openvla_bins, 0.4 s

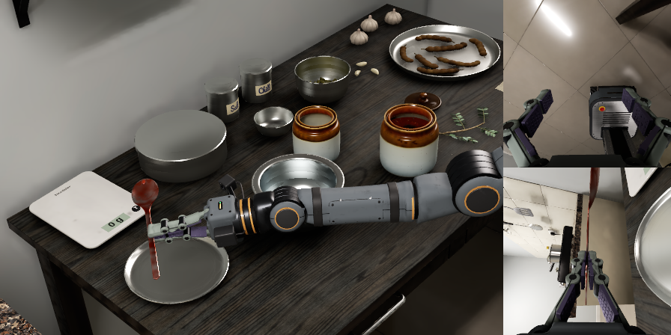R -163 114 1469, -98 18 10, 20 69 70, 2. L 202 555 1261, 7 81 59, 0 -59 81, 106. Camera 1846, -7 -81 -59

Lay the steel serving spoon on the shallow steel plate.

130 147 142 128 128 128 0 129 147 142 128 128 128 255
